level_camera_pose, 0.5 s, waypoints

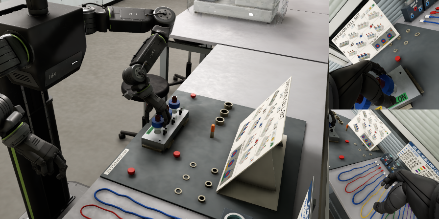R -273 576 598, 0 100 0, 99 0 -16, 42, tips 13 12 105, 20 66 105, 5 67 105, -8 33 55, -18 33 50. L -13 708 1014, -4 100 -1, -96 -3 29, 55, tips 12 -5 104, 20 -73 105, 5 -73 105, -8 -34 56, -18 -33 50. Base. Camera 1602, 1 54 84, 100 -3 0
R432644400500600500599500484042t500500500i500500500m500500500r500500500l500500500 L497677503496600499404497529055t500500500i500500500m500500500r500500500l500500500 B500500500

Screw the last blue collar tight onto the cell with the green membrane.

R432644399500600500599500484042t500501500r500500499 L498676505500600501422500438055
